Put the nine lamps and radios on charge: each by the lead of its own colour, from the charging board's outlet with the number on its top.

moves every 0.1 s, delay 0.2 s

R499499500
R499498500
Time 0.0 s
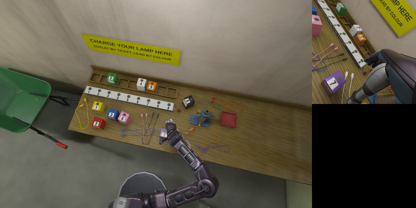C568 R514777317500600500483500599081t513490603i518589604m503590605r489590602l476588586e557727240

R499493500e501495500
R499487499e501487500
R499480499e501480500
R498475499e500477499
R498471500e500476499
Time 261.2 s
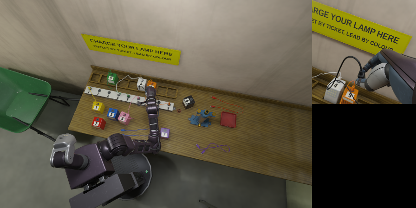C568 R480769388469579553530455584004t513527604i514549605m505538553r491536547l482535542e491790296

R548510500496520507500t502511497i502490497e501498500
R547513499496519507500t502512496i502488496e506495497
R547513499496519507500t502515495i502485494e509492497
R547513499496519508500t502516494i502483493e507494501
R548513499497520508500t502518493i503482492e502497507
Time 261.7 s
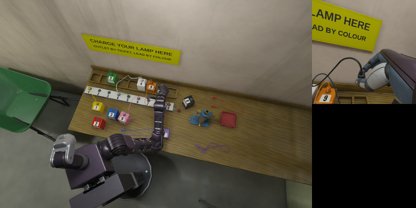C568 R505772390478580556560466572003t513528604i514549605m505538553r491536547l482535542e495787295

R547513499497520508500t503520492i504481491
R546514499498520508500
R546514499499520508500
R546514498499519508500i504481492
R546515498500519508500
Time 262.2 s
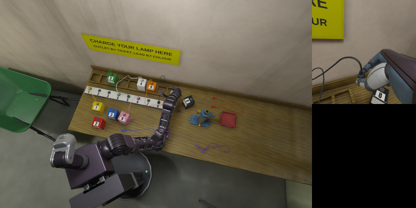C568 R529779390485580558585480549003t513528604i513549605m505538553r491536547l482535542e495785300

R545517499501520508500
R545519499501520508500
R543523499501519507500
R540531499502518506500
R532538499502514505500t502519492i504480491
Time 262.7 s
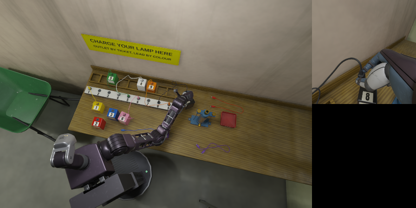C568 R552788390493578562598494519002t514529604i513549605m505538553r491536547l482535542e496782309

R517541500501508503500
R505540500e497502503
R498533500e497504500
R498522499t501515495i503484494
R499511500t500508498i502490497m500500499
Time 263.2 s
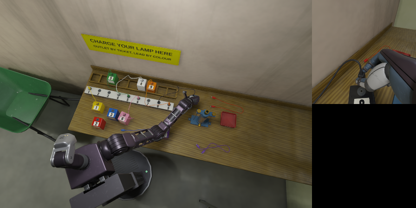C568 R564808391498577564600501503002t514529604i513549605m505538553r491536547l482535542e494782312

R499503500t500507498i501491497
Ri501491497
Rt501509497
hold
hold
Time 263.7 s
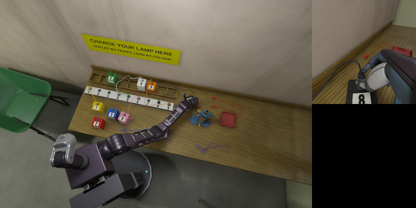C568 R564811391498577564600500503004t513527604i513549605m505538552r491536547l482535542e494782312

hold
hold
R498498500
hold
hold
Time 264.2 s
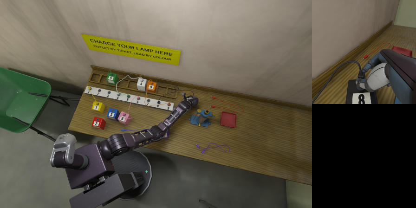C568 R564811391498577564600500503004t513527604i514549605m505538552r491536547l482535542e494782312

hold
hold
R497503499506500495500
R496506499511500491500
R496507499510500492500t502510497i501490496
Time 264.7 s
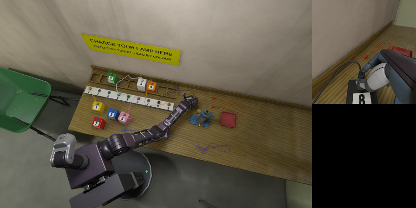C568 R564810391498576564600500503004t513527604i514549605m505538552r491536547l482535542e493783312

R498504500t502509498i501491497
R498505500501500498500
R498505500500500497500i501492497
R497506500500500495500
R497506500500500495500
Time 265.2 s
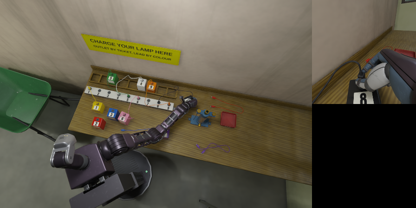C568 R563813391505569572599490502004t513527604i513549605m505538552r491536547l482535542e490787310

Rt501511496i502490496
Rt500513496i502488496m500500501
Rt500515495i503486495
Rt500517494i503483494
Rt500518493i503481492
